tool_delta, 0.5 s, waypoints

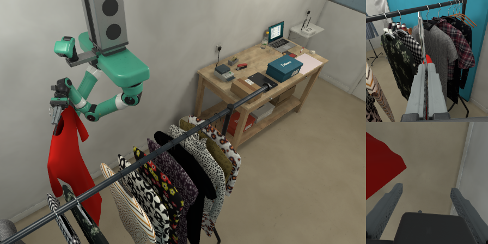R -719 1575 1126, 0 100 0, -63 0 78, 80. L -581 981 911, 5 21 -98, -100 1 -5, 3. Base. Camera 2557, 4 72 69, 100 -6 0

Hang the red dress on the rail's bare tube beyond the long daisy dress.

R499500500 L500500500500500500497 B438500500
